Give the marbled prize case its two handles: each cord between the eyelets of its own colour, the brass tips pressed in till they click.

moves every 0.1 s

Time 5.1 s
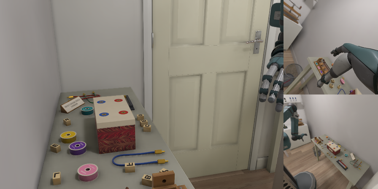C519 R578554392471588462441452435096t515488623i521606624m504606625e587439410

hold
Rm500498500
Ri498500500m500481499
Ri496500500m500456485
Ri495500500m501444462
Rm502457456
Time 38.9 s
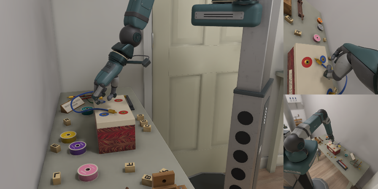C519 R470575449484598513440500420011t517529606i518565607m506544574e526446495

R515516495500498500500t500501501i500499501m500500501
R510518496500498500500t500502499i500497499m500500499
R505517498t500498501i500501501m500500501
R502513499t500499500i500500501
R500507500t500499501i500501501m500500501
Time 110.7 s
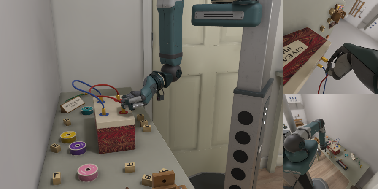C519 R482574446404524488513504401000t518537607i519554608m507543574e530468484

Rt500502499i501495499
Rt500498499i500495498
Ri500495498
Rt500504498i500497498
Rt501512494i502492494m500500498
Rt502518490i503487490m500500497
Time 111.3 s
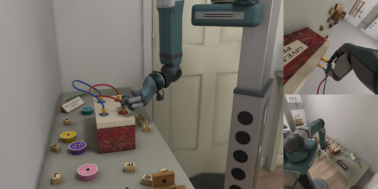C519 R482574446404524488513504401000t518536607i519551608m507543574e530468484

Rt502518489i503486489m500500497
Rm500500497
Rm500500497
Rm500500497
Rm500500497
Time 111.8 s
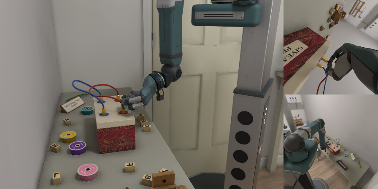C519 R482574446404524488513504401000t518537607i519552608m507543568e530468484

R500500501m500500497
R501501502m500500497
R502501502i503485489m500500497
hold
R501501501m500501498
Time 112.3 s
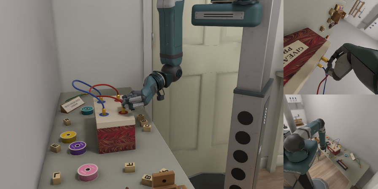C519 R482574446404524488513504401000t518537607i519552608m507543564e530468484

hold
Rm500501499
hold
R500503501
R500505501
R501507501
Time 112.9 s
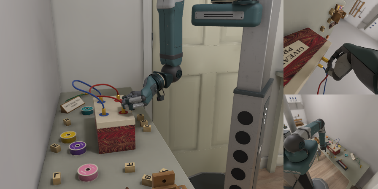C519 R482575446404524488513504401000t518537607i519552608m507545563e530469484

R501509501
R501510501
R501511502
R501512502
R501513502
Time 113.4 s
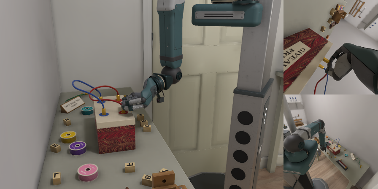C519 R482576446404523488513504401000t518537607i519552608m507545563e530470483

hold
hold
hold
hold
R502510502
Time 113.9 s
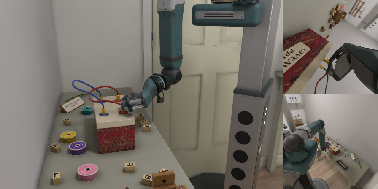C519 R482577446404524488513504401000t516537606i519552608m507545563e530471483

R502506502
R501502502
R501499502
R501497502
R501498502
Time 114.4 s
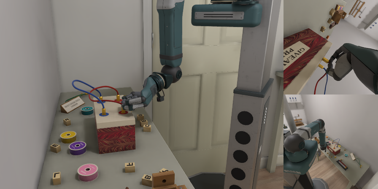C519 R482575446404525488513504401000t516537607i519552608m507545563e530469484

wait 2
Rt504515491i503488491m500500501
R501500501t503505497i501498496m500499505
Rt502494499i499511499m500499508
Rt501490500i498514500m499499510
R504499501t501488500i498516500m499500506
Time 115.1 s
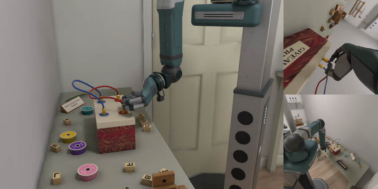C519 R482575447404524488513504401003t517533606i519560607m507543570e530469484

R507497501500499500500t500492501i499508501
R514493502500498500500t500497500m500500501
R520489503500497500500m500500501
R519489502
R514493502500498500500
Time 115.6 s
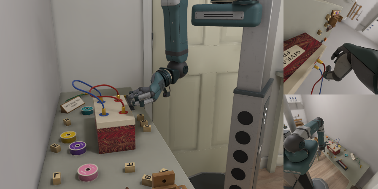C519 R490571447404524485517504402015t517526606i517568608m506543574e532465482

R507497501
hold
hold
hold
hold
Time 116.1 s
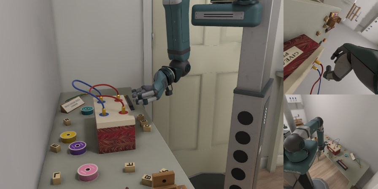C519 R491571447404524484518504402015t517526606i517568608m506543574e533464481

hold
hold
hold
R504492499497501495500t498490501i498511500
R508483498494502489500t497485510i498515510
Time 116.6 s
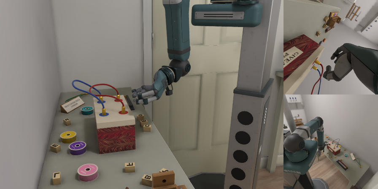C519 R492570447405527484517502402017t517524606i517570608m506543574e533463481

R515468496489504480500t498484511i498513509
R521456494484506472500
R524450493482508468500t499495503i500504502
R523452494483509469500t499499501
R518464496488507476500t500499500i500502501
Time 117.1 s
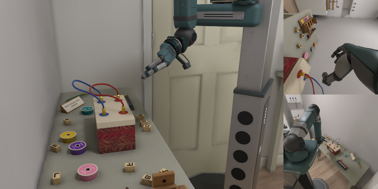C519 R503550444425563481500472404041t514508617i515585618m506543574e542433485

R511477497493505484500t501500500
R505489498496503492500
hold
hold
hold
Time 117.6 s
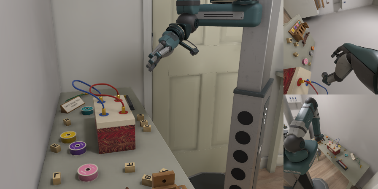C519 R506544444434573480490465407041t515508617i515585618m506543574e546425488

hold
hold
hold
hold
hold
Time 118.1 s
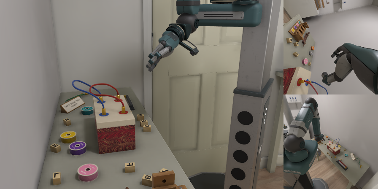C519 R506544444434573480491465407041t515508617i515585618m506543574e546425488

done
